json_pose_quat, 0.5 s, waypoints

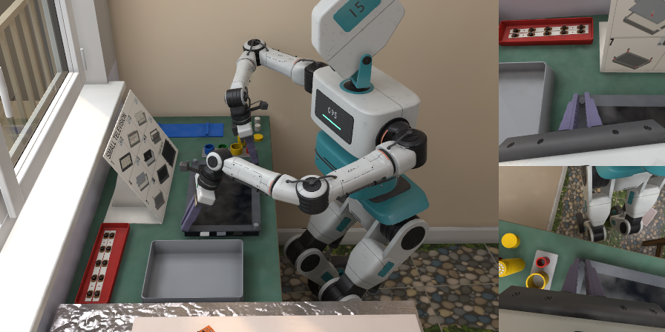R 269 -283 786, -23 9 -97, 35 94 1, 15. L 620 -58 785, 42 -14 -90, -30 -95 0, 15. Base. Camera 1020 1228 1949, -35 -73 -58, -90 44 -1
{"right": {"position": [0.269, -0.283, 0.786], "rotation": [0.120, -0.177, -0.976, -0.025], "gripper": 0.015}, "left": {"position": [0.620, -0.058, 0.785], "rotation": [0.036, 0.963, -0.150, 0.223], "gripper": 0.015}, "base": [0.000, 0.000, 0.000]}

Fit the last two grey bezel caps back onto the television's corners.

{"right": {"position": [0.269, -0.283, 0.783], "rotation": [0.120, -0.177, -0.977, -0.025], "gripper": 0.030}, "left": {"position": [0.620, -0.058, 0.784], "rotation": [0.036, 0.963, -0.150, 0.222], "gripper": 0.000}}
